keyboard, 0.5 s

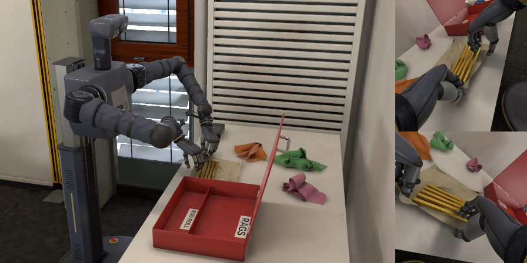R -11 910 1830, 5 100 -2, 92 -5 -39, 34, tips 15 20 125, 21 69 126, 4 69 125, -12 69 121, -27 73 109. L 31 922 1974, -25 95 -18, -53 2 85, 0, tips 15 -41 125, 21 -52 126, 4 -49 125, -13 -47 121, -27 -49 109. Base. Camera 1747, 0 38 93, 100 0 0

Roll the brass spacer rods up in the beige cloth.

R> d7 f7 w30 x19 thumb 0 8 0 index 0 -9 0 middle 0 -8 0 ring 0 -6 0 little 0 -7 0 L> r1 k1 e1 j1
